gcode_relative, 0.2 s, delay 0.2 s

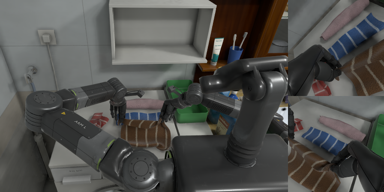R 482 94 95, -26 44 -86, 96 20 -19, 0, tips 15 37 125, 20 51 126, 4 50 126, -13 47 122, -28 49 109. L 484 287 97, -20 0 -98, -98 4 20, 0, tips 13 -36 125, 22 -51 126, 4 -50 126, -12 -47 122, -28 -49 110. Base. Camera -301 249 786, 81 -7 -58, -6 -100 3

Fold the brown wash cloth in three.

T1 G91 G1 X8.4 Y0.1 Z-4.7 A-0.5 B0.4 C0.1 S0.0
T2 G91 G1 X8.7 Y-0.7 Z-5.1 A0.5 B0.2 C0.6 S0.0
